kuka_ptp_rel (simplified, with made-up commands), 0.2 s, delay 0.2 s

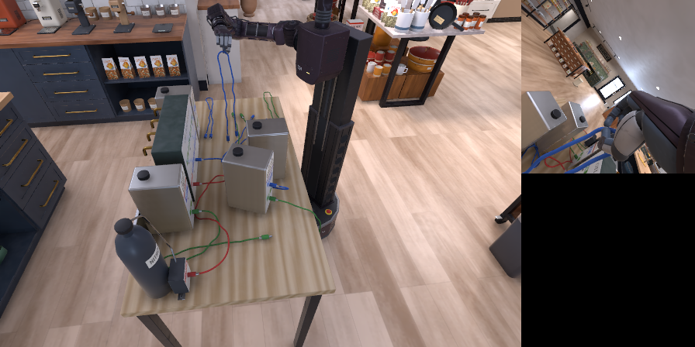R joints 77 60 -48 111 120 -57 -35, 454 -99 1352, 27 46 -85, 9 86 50, 0, tips 14 29 91, 16 42 92, 5 37 53, -8 37 47, -18 35 43. Torso joints 833. Base. Camera 933 955 1830, -36 -60 -71, -85 52 0

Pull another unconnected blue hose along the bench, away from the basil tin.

; hold
